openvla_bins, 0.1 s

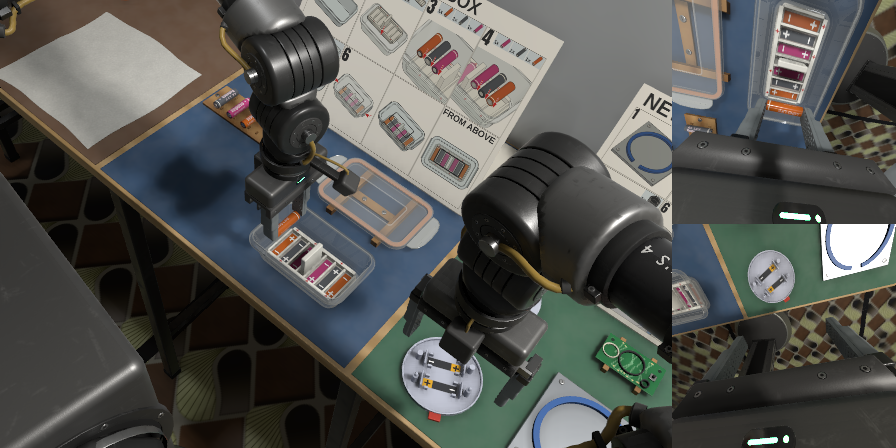R 131 145 708, -8 59 80, 76 56 -33, 110. L -72 -8 931, -8 58 81, -64 59 -49, 49. Camera 825, 9 -59 -81

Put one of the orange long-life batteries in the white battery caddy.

128 128 128 128 128 128 255 128 132 133 133 131 127 91
